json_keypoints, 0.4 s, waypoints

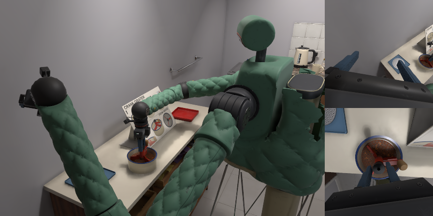R 542 206 117, 0 1 -100, 40 -92 -1, 39. L 568 671 496, 80 -31 -51, -53 -78 -35, 110. Camera -222 1087 834, 53 -75 -39, -81 -58 0
{"right": {"points": [542.4, 205.0, 237.3, 529.9, 233.2, 117.6, 553.8, 178.7, 117.1]}, "left": {"points": [471.9, 708.3, 557.5, 534.0, 620.2, 473.7, 602.2, 721.1, 519.1]}}

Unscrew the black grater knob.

{"right": {"points": [541.8, 204.9, 237.0, 555.7, 231.6, 117.1, 527.2, 179.3, 116.9]}, "left": {"points": [471.9, 708.1, 557.4, 534.0, 620.1, 473.6, 602.2, 721.0, 519.1]}}
